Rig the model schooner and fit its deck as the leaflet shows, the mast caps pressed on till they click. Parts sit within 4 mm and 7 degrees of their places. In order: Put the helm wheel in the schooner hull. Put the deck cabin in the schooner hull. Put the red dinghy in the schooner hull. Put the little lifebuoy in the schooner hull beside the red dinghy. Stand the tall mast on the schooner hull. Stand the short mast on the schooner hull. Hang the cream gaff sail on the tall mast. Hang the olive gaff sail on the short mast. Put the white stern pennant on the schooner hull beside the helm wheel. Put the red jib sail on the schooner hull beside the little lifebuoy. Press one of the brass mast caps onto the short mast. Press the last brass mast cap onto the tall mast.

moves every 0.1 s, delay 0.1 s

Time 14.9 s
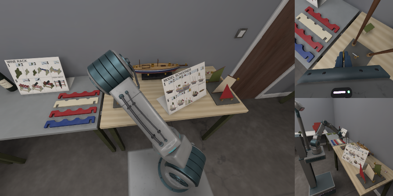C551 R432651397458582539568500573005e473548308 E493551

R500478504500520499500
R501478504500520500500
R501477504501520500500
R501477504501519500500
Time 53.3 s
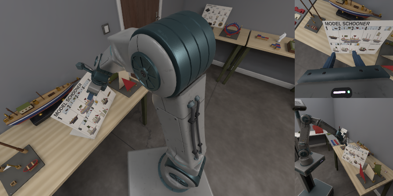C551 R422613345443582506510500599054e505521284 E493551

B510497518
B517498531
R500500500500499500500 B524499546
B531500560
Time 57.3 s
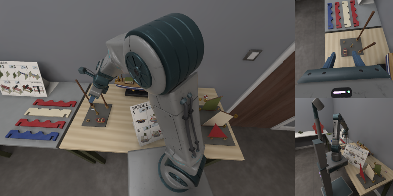C551 R421623346443582505509500600054e500524290 E493551

R496549502
R496550503
R496550502500499501500
R496550502e481525531
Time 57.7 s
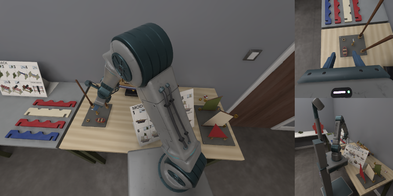C551 R419644347443582505508500600054e492532302 E493551

R496550502500499500500
R496549502
R496545502
R498537503
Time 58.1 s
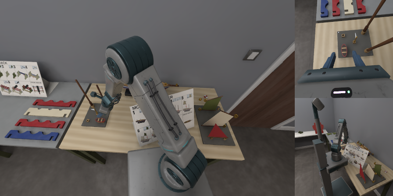C551 R418663348442582504507501600054e485541312 E493551

R498527502
R499517501
R499509500
R500505500
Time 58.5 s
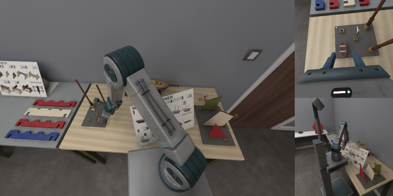C551 R417676349442582504507501600054e480550318 E493551

R500502500
R500500500500499500500
hold
R500500500
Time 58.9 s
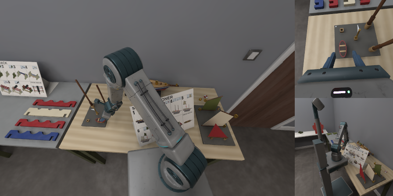C551 R417677349442582503507501600054e479551319 E493551

hold
hold
R496505499
R492512498500501501500
R489516497
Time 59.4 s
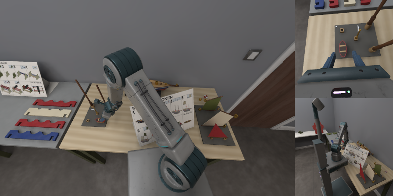C551 R416678349442582503507501600054e479552319 E493551

R489517498
R489517499
R489516500
R491512501
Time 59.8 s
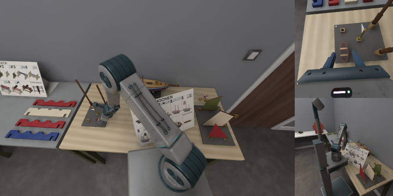C551 R410686348442581504507501600054e472560321 E493551

R494509501
hold
hold
R500500499
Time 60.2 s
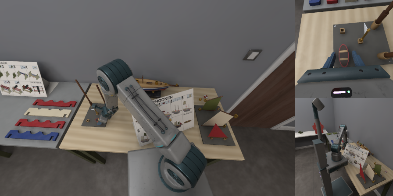C551 R408689348442581504508501600054e471562321 E493551

R500500499500500500485
hold
hold
hold
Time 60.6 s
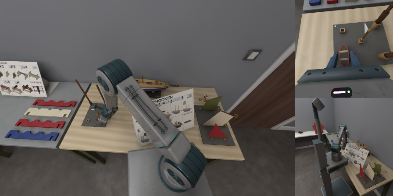C551 R408689348442581504508501600039e471562321 E493551

R500500500500500500461
hold
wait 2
R500499500
R500496500
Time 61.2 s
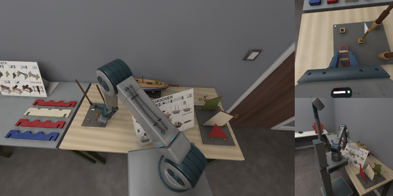C551 R408689348442581504508501600030e471562321 E493551

R500492500
R501487500
R501483500
R500483500
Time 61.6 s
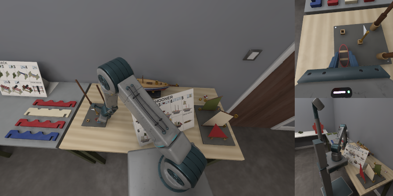C551 R408685348442581504507501600030e473558320 E493551

R500487501
R500493500
R500497500
hold
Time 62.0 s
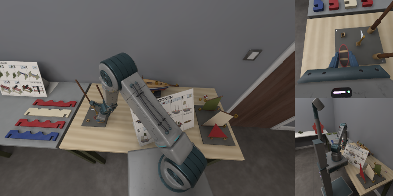C551 R408680348442581504508501600030e475555320 E493551

hold
R506494504
R513487510
R522478516e518483500
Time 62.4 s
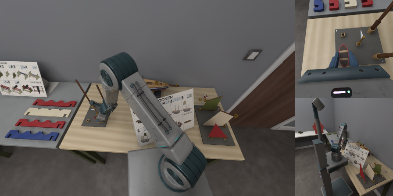C551 R409679348442581504507501600030e476555320 E493551

R529473521
R534470524500501500500
R538471526
R540472526
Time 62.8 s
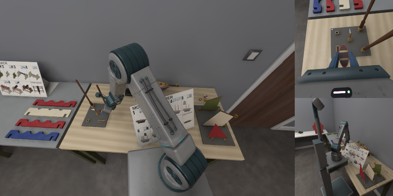C551 R423667358442581505508500600030e488545319 E493551

R541474527
R542478527499500499500
R544481528
R545484527
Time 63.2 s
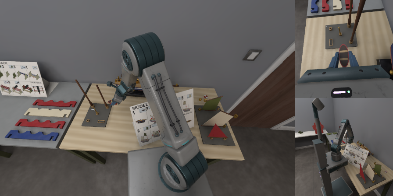C551 R438658369442581505508500600030e496540318 E493551

R546487527500501500500
R547491527
R548494526
R550497525e515505512
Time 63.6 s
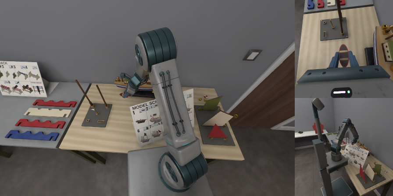C551 R461652382442582505509500600030e506538322 E493551

R550499524
R550500521
R551500520500501500500
R550500523
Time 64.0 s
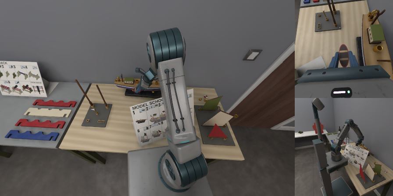C551 R479651390442581505509500600030e512540326 E493551

R545501529
R533500539
R521500547
R508501547500501499500
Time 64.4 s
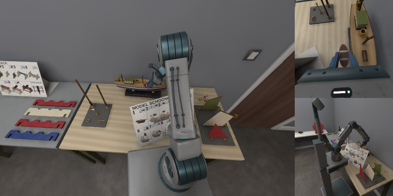C551 R499651406442581505510500600030e520550337 E493551

R500503542
R497507529
R498511516
R499510507
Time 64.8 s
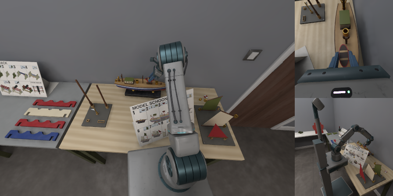C551 R500653421443582505510501599030e520560344 E493551

R499507502
R499503500
R499502499
hold
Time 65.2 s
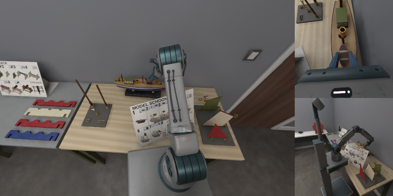C551 R500656422443582506511500599030e520561345 E493551

hold
R500500500
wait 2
R501504500500500501500
R501508501500501501500
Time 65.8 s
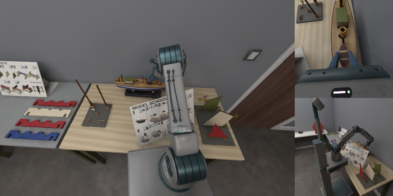C551 R500656422443582506511500599030e520561345 E493551

R501509501
R500506500
R500505500e497504502
R500505500
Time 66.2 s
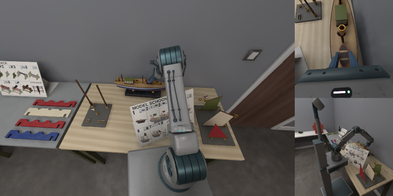C551 R500660422442581507512500599030e520563347 E493551

hold
hold
R500501500499500500514
hold
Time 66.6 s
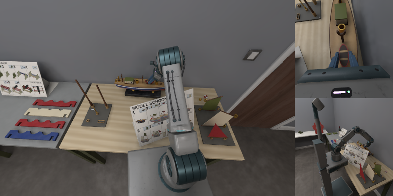C551 R500661422442581507512500599030e520563347 E493551

hold
hold
hold
hold
R506492499
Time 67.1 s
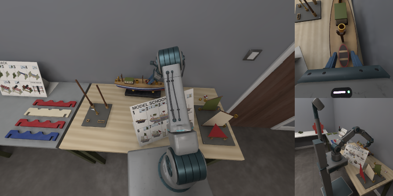C551 R500661422442581506512501599044e520564347 E493551

R512483499501500500500
R519476499502503501500
R522474499502506501500
R520479499502509502500
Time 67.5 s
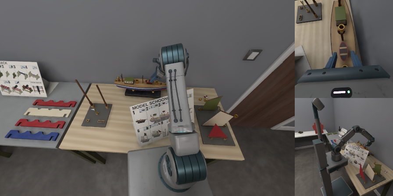C551 R507652422441580510516499599044e523558343 E493551

R515486500503510502500
R512490500503510503500
R513491500503510502510
R514492499502510502500
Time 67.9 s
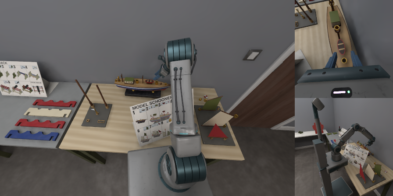C551 R513647422441578522531496595052e527551339 E493551

R513493499502510502500
R512493499502510502500
R513493498502509502500
R514493498503510502500
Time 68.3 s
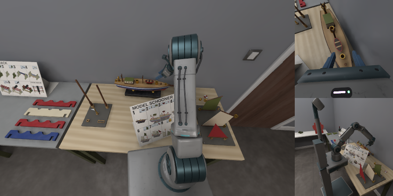C551 R519644421443575533544494590054e529547335 E493551

R514494499503510501500
R514494499502510501500
R515494499502510502500
R515494498502511502500
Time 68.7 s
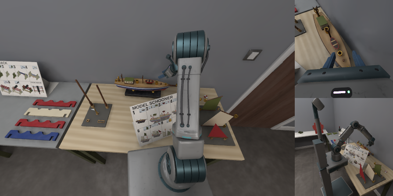C551 R524642421447573543556493583054e531544332 E493551

R515494497502510501500
R515494497502510501500
R516495498502510501500
R516495498502510501500e499493492
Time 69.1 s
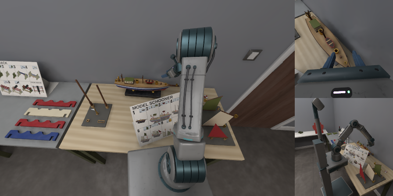C551 R531639420452570553568492573054e532540328 E493551

R516495497502510500500
R516495497502511500500
R517495497502511500500
R518496497502510500500
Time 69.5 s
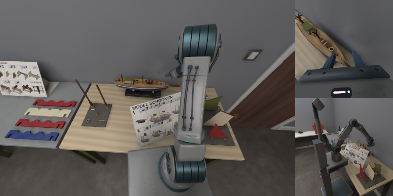C551 R539637418462568562580490560054e533536324 E493551

R519497496502510501500
R519496496502511501500
R519496496501511500500
R519497496501510500500
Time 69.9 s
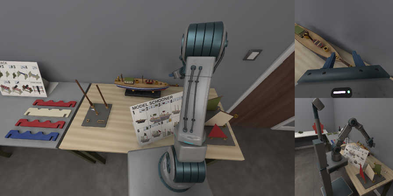C551 R547635416472567569588489546054e534534321 E493551

R519497497501510500500
R519498496501510500500
R519498496501510499500
R520498496500511500500
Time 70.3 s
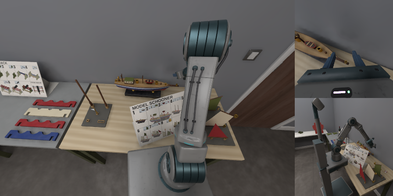C551 R555634415483566574594489532054e534533319 E493551

R520499495500511500500
R521499495500511500500
R521499495500511500500
R520499495499511500500
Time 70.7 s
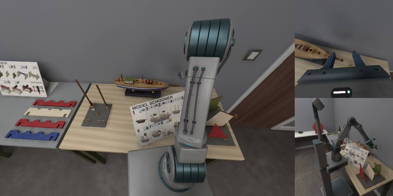C551 R564634413494566575598489517054e534532317 E493551

R520500494499510500500
R521501494499510500500
R521501494499511500500
R520501494498511500500
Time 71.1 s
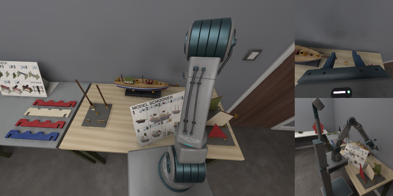C551 R573634410506567574599490501054e534531317 E493551

R518501494498510500500
R519502494498510500500
R519503494498510500500
R518503494498510501500
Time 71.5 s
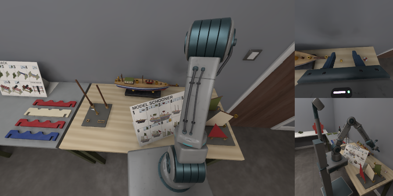C551 R580635408515569571599490489054e534531317 E493551

R518504494497510501500
R519504494497511501500
R518504494497511501500
R517505495497510502500
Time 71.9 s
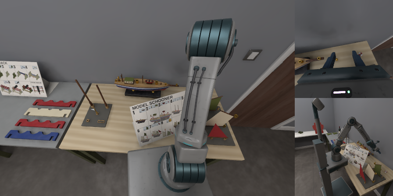C551 R588637405525572565596491474054e536532317 E493551

R517505495497510502500
R518506495497510502500
R516506495497510502500
R516507496497510502500
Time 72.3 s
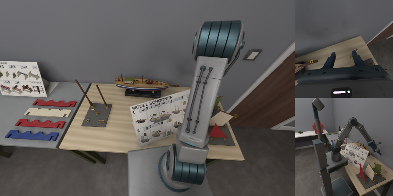C551 R595639403531576557591492460054e541533318 E493551

R515508497497510503500
R514508498497510503500
R514508497497510503500
R513508498497509504500
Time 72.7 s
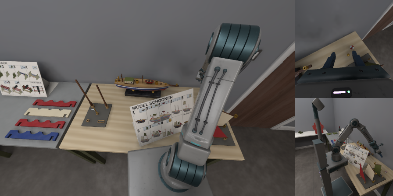C551 R602643402537580548584494446054e552535317 E493551

R514508498497509504500
R515509498497510504500
R513509498497510504500
R513509498497510504500
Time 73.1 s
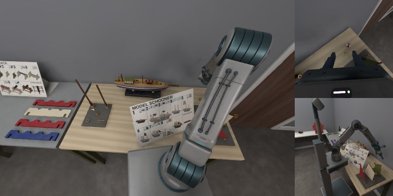C551 R608646401537584539575497434054e561538318 E493551

R514508499498510504500
R514509500498509505500
R514509500498509505500
R520511499498511505500
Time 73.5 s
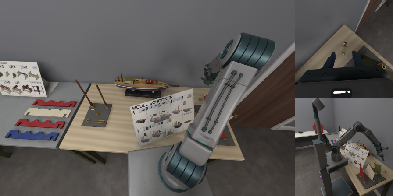C551 R613650400536588531567499426054e565541319 E493551

R523511501499511505500
R524509501499507504500
R520506501
R512503500
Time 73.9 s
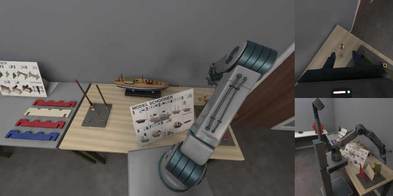C551 R623654401534591525557501418054e573548321 E493551

hold
hold
hold
B501500500
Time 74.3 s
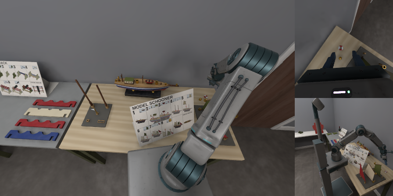C551 R625654401534591525557501418054e576549321 E493551

B508500500
B519500500
B524500500
B518500500
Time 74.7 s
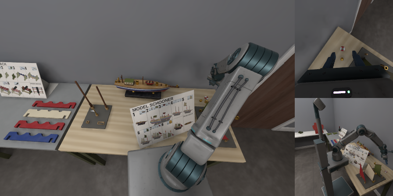C551 R625654401534590525557502418054e576549320 E493551

hold
hold
hold
hold
